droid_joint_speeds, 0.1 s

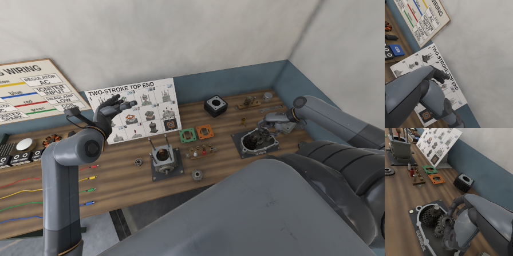R joints -48 62 24 104 98 -54 -39, 269 -541 119, -19 15 -97, 95 29 -14, 13, tips 16 26 108, 26 65 109, 6 45 64, -14 43 56. L joints 2 16 -12 119 -147 47 -88, 549 -1 356, 37 -92 -10, -83 -38 40, 96, tips 17 13 122, 29 -106 123, 6 -107 125, -18 -107 121. Torso joints 776. Base. Camera 112 -34 738, 48 -27 -83, -48 -88 0

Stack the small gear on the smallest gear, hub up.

[0.24, -0.08, -0.32, -0.22, -0.12, 0.13, -0.03, 1.00, 0.000, 0.000, 0.000, 0.000, 0.000, 0.000, 0.000, 0.000, 0.000, 0.000, 0.000, 0.000, 0.00, 0.00, 0.00, 0.00, -0.01, 0.00, 0.00, 0.00, 0.000, 0.000, 0.000, 0.000, 0.000, 0.000, 0.000, 0.000, 0.000, 0.000, 0.000, 0.000, 0.000, 0.000, 0.000, 0.00]
